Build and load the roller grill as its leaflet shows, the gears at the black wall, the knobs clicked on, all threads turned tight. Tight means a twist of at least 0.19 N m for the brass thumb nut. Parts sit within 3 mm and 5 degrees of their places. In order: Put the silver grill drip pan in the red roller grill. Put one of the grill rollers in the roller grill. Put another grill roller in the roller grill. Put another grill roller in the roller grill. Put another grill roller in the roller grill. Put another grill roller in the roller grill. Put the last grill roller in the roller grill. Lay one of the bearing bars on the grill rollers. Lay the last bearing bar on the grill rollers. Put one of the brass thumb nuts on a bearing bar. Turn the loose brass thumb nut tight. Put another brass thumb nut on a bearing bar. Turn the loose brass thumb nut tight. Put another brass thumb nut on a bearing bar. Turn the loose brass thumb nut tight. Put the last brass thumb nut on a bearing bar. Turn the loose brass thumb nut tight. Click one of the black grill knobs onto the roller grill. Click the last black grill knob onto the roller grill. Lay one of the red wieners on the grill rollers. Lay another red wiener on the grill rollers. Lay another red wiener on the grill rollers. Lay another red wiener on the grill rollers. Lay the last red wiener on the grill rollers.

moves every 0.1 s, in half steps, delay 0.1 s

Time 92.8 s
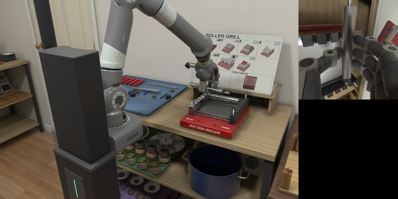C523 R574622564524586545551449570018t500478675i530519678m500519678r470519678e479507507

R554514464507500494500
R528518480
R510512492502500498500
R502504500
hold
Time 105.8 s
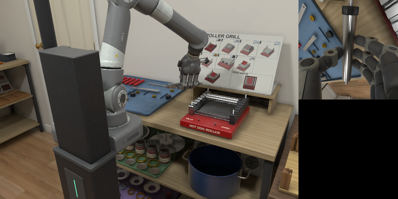C523 R544619574485589543518545413018t500478675i530520678m500520678r470520678e475508514

R597500436508562500500
R595506437508562498500
R595510437509560496500
R582516446507552496500
R567524457505542497500
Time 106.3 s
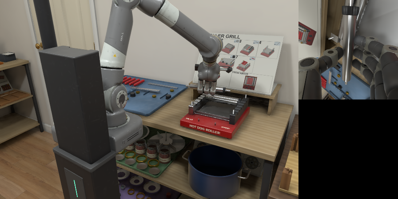C523 R571619556513584552467553422018t500478675i530520678m500520678r470520678e479508514

R542528475503528497500
R520528488502516498500
R505518497
hold
hold
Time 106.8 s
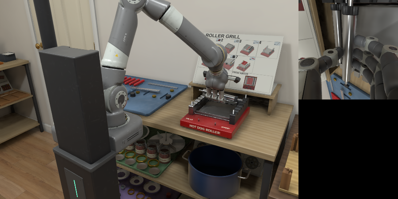C523 R582626548526582550450556434018t500478675i530520678m500520678r470520678e484511517

R500498502
R500500502
R500510502i500487496r500486495
R502518502
R506520499
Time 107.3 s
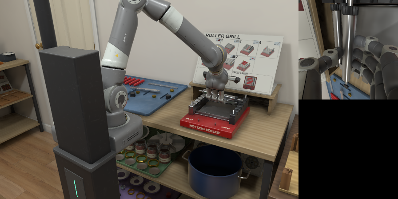C523 R582627549527582550451556434018t500478675i530520678m500520678r470520678e484511518

R507518494
R505518495
R502520498499500496500
R497518503496500493500
R495514503494500491500
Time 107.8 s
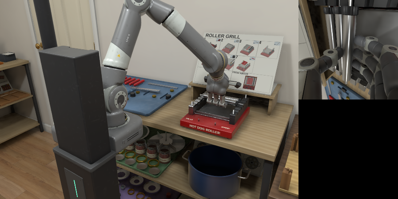C523 R583633548527582550451556433018t500478675i530520678m500520678r470520678e488513520

R497508503
R498504502
hold
hold
R500504502498500500500t500512496i500493498m500493498r500493498
Rt500499500i500499500m500499500r500499500
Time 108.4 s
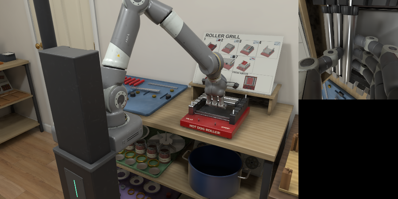C523 R583634548531582548454557432018t500478675i530520678m500520678r470519678e487513520

Rt500498500i500501500m500501500r500501500
Rt500497500i500503500m500503500r500503500
hold
hold
hold
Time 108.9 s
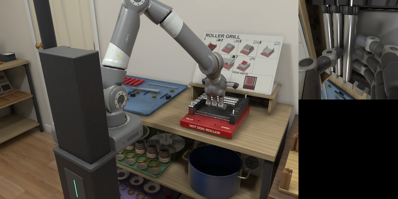C523 R583634548531582547454557432024t500476675i530523679m500523679r470523679e486513521

Rt500499500i500500499m500500499
R498494502t500499500r500500499
R500480502
R494464501t500501500
R483450506
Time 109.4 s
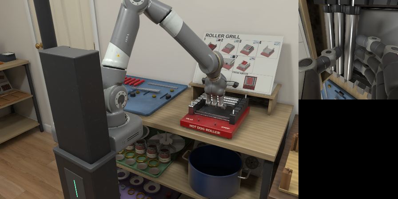C523 R583633548531583547454556432027t500474675i530524678m500524678r470524678e485512520

R477452507t500501500i500501500m500501500
R479464507t500500501i500500501m500501500
R487480505
Rt500499500m500499500
Rt500499500m500499500
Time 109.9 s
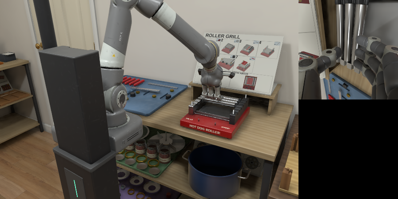C523 R578622550531583547454556432027t500475676i530524679m500525678r470524678e476508512

Ri500500499
hold
R493500504500496500500
R482500510498488500500
R463500520496478501500
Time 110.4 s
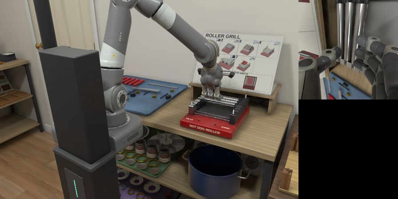C523 R577622551530583547454556431026t500474676i530524678m500524678r470524678e476507512

R445500532497466503500
R429500542495454503500
R414500549492446502500
R401502556490438502500
R394504561490434502500
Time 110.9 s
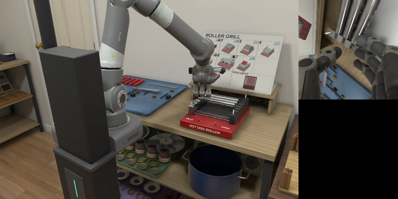C523 R561622560512585551481552417026t500474676i530524678m500524678r470524678e473506509

R396504561490434502500
R394506561490436500500
R394506561491436498500
R393508564491434498500
R393510564491434496500
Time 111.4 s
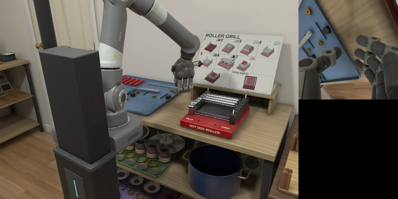C523 R532624577484590540534543417026t500474676i530524678m500524678r470524678e470506512

R393510562493434495500
R393510562493436495500
R394512561494436493500e479512543
R393512564496436493500
R391512562496436493500
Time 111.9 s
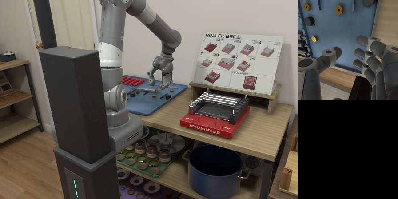C523 R499627596471594516583533455026t500474676i530524678m500524678r470524678e465509524

R394514559498438490500
R392514560500438490500
R390514560500436492500
R392516560500436492500
R392518560502438491500
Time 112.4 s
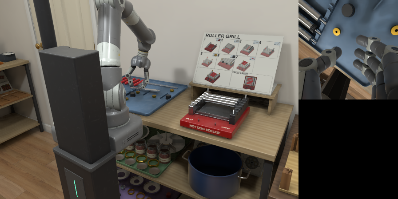C523 R473631612475597498597525506026t500474676i530524678m500524678r470524678e459513534

R392516560504438491500
R392516558507438492500
R394516557507438492500
R405516551507444494500
R419514542507454496500
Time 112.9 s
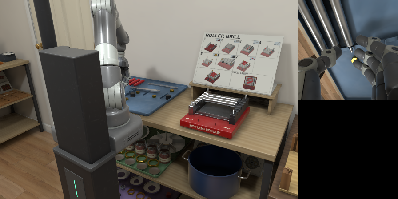C523 R444635628487599489577517561026t500474676i530524678m500524678r470524678e449522548

R441508531505466497500
R460504523504476499500
R476504513504486499500
hold
hold
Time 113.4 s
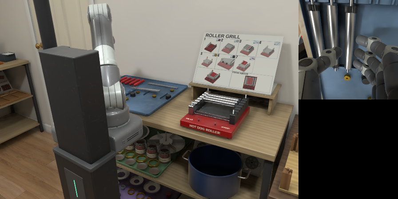C523 R429638637494599490556512582026t500474676i530524678m500524678r470524678e443528555

hold
hold
hold
R500512500
R500528500e492510510
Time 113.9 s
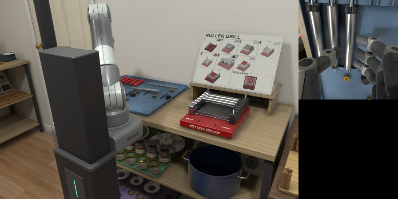C523 R429639637494599491556511582026t500474676i530524678m500524678r470524678e443528555

R500538500e491514514
R500540500e495514515
R502536500
R500528498500500502500
R500514498
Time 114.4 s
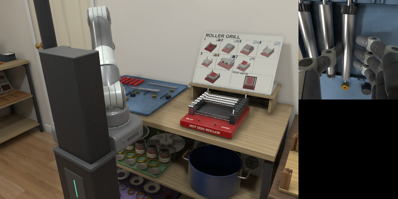C523 R429648637494599490556512582026t500474676i530524678m500524678r470524678e442531558

R500504500500500500500
hold
hold
Ri500496500m500496500r500496500
hold
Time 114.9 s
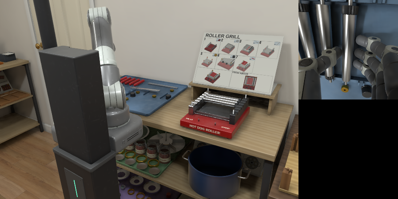C523 R429649637493599490556512582026t500475676i530524678m500524678r470524678e442532558

Ri500496500m500496500
Ri500496500m500495500r500496500
Ri500496500m500501500r500501500
Ri500501500m500499500r500501500
Rt500508498i500497499m500496499r500497499
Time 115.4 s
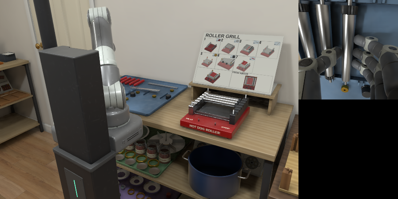C523 R429649637493599490556512582022t500474676i530519678m500520678r470520678e442532558

Rt500517494i500492497m500491497r500491497
Rt500524490i500487495m500487495r500487496
Rm500487495
Ri500487495m500486495
Rr500488496
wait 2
R500482500
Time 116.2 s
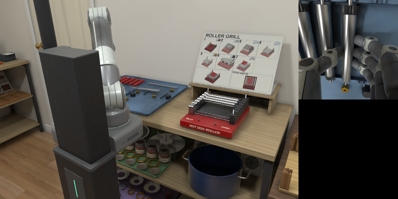C523 R429649637493599490556512582018t500477675i530519678m500519678r470519677e442532558

R504464499500502500500
R516458490498510500500
R536462478497520503500
R562468464495534503500
R584472451495548503500
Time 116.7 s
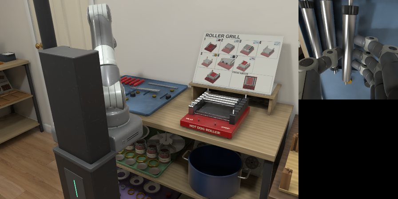C523 R432642635492599490562513577018t500477675i530519678m500519678r470519678e444528554

R598476442493556506500
R607478438491562508500
R609482436494564509500
R609482436494562509500
R607482434494562509500
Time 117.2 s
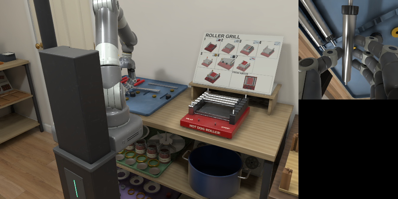C523 R458635619480598492592521534018t500477675i530519678m500519678r470519678e455517541

R609484436496564509500
R609484434498562509500
R609484434498562509500
R607484434500562508500
R607486434502562510500
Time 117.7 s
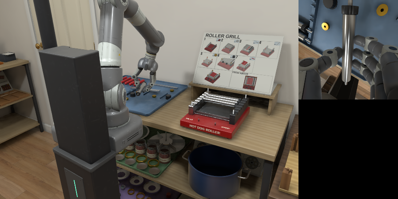C523 R488631600470595505592531475018t500477675i530519678m500519678r470519678e464510527

R606486432502562510500
R607486434502562508500
R605486435503564505500
R604486433505564505500e511494473
R604486433508562507500
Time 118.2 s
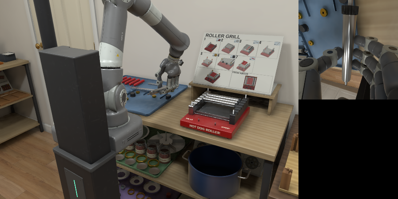C523 R517627582472592527559539429018t500477675i530519678m500519678r470519678e470507516

R603488435507562505500
R603490435507564503500
R601490436509562502500
R601490436508562500500
R599492438508562500500
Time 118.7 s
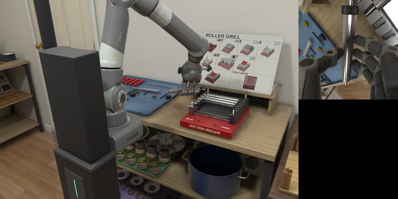C523 R548624562492588548501548412018t500477675i530519678m500519678r470519678e474507511

R596496441510560498500
R592500444510558498500
R581504450507552496500
R565508460505542497500
R543514472503528497500
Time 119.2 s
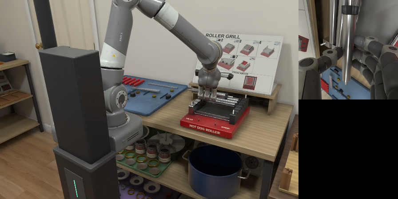C523 R571623547518584552460554426018t500477675i530519678m500519678r470519678e479508511

R525518484502516498500
R509514496500508498500
hold
hold
hold
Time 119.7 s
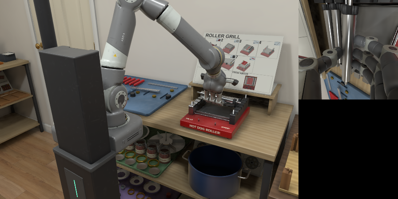C523 R578627543526582550450556434018t500477675i530519678m500519678r470519678e482509514

hold
hold
hold
R500498502
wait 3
R500510498
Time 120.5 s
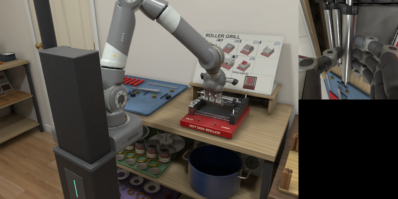C523 R578626543527582550450556434018t500477675i530519678m500519678r470519678e481509514

R500520498
R505522495
R509518494
R505518495500500498500
R500520498499500496500r500487495
